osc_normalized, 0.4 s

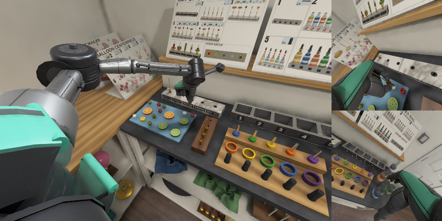R 442 -176 282, 0 0 -100, 100 0 0, 96, tips 15 -12 123, 21 106 124, 4 106 125, -13 107 122, -28 104 102. L 577 350 107, 6 -4 -100, -51 -86 0, 0, tips 15 -36 124, 16 -59 125, 7 -44 66, -10 -41 59, -21 -41 53. Base. Head 41 35. Camera 125 58 516, 53 53 -66, 65 -76 -9

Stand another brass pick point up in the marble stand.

[0.000, 0.000, 0.000, 0.000, 0.000, 0.000, -1.00, 0.000, 0.000, 0.000, 0.000, 0.000, 0.000, 0.000, 0.000, 0.000, 0.000, 0.000, 0.000, 0.000, 0.000, 0.000, 0.184, 0.517, -0.028, -0.008, -0.001, -0.036, 1.00, 0.000, 0.000, 0.000, 0.000, 0.000, 0.000, 0.000, 0.000, 0.000, 0.000, 0.000, 0.000, 0.000, 0.000, 0.000, 0.000, 0.000, 0.000, 0.000, 0.000]
